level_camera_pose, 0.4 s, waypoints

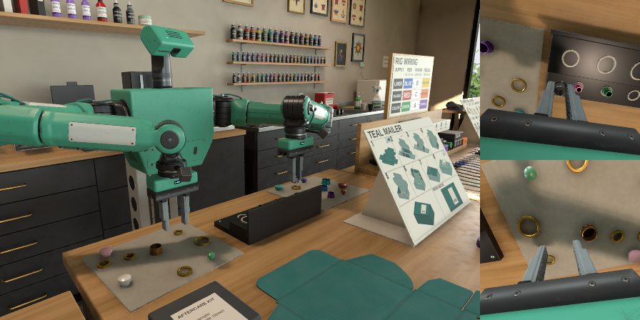R -162 326 718, 0 100 1, -77 1 -64, 41. L 164 285 944, 0 100 0, -77 0 -64, 18. Base. Camera 1250, 0 24 97, 100 2 0
R460581429500600501423501436041 L541571486500600500423500436018 B500500500

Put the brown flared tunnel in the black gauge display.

R448585420500600501423500436041 L519570473500600500423500436010
